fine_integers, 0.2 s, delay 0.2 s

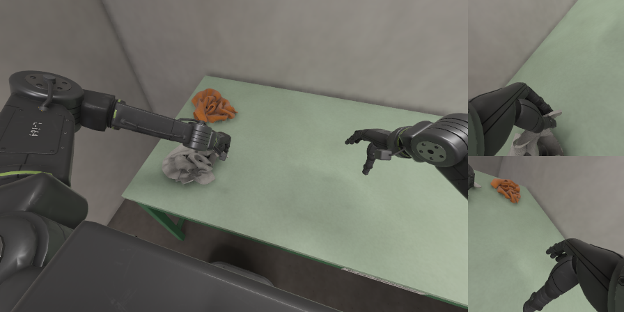R 505 -214 1023, 0 0 -100, 94 35 0, 81, tips 13 -11 103, 18 89 104, 3 90 105, -10 90 102, -23 85 87. L 505 178 881, 0 0 -100, -97 25 0, 2, tips 12 -28 106, 18 -43 106, 4 -42 106, -11 -40 104, -23 -40 92. Base. Head 17 54. Camera 123 21 1435, 56 17 -81, 29 -96 0
50510,-21392,102311,-17938,-25760,52,8060,1299,-1105,10306,1810,8909,10407,325,8961,10519,-1038,8993,10232,-2295,8532,8711,50494,17781,88067,-19176,24844,-18,227,1209,-2759,10566,1790,-4253,10563,397,-4238,10589,-1094,-4012,10352,-2296,-3974,9175,0,0,0,2986,9483

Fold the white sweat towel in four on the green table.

50501,-21392,102306,-17941,-25763,58,8060,1244,-1082,10257,1798,8842,10417,331,8981,10516,-1009,9037,10254,-2289,8723,8601,50610,17041,90005,-19171,24864,-4,0,1828,-7106,7931,1498,-1923,9284,429,-2919,9834,-1032,-3773,10244,-2298,-4020,9170,-6,-5,-1,2982,9483
